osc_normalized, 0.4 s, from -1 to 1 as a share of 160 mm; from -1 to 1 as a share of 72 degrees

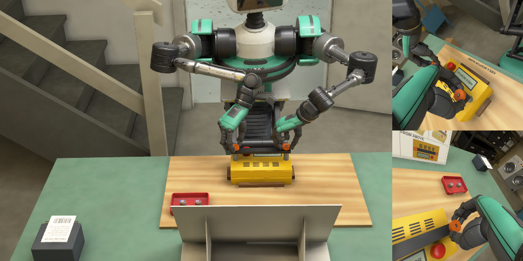R 534 -82 129, 1 2 -100, 68 -73 -1, 18, tips 14 30 124, 23 63 125, 6 63 125, -10 42 56, -22 41 51. L 536 89 131, 0 0 -100, 35 94 0, 18, tips 14 -31 124, 24 -64 125, 7 -65 125, -10 -43 56, -22 -42 51. Base. Camera 2077 -64 1151, -85 -8 -53, -6 100 -6

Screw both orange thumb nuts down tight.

[-0.004, 0.005, -0.005, 0.005, -0.001, -0.253, 0.93, 0.000, 0.000, 0.000, 0.000, 0.000, 0.000, 0.000, 0.000, 0.000, 0.000, 0.000, 0.000, 0.000, 0.000, 0.000, -0.004, -0.008, -0.004, -0.011, 0.003, -0.265, 0.95, 0.000, 0.000, 0.000, 0.001, 0.004, -0.006, -0.004, 0.010, -0.007, 0.000, 0.000, 0.000, 0.000, 0.000, 0.000, 0.000, 0.000, 0.000]
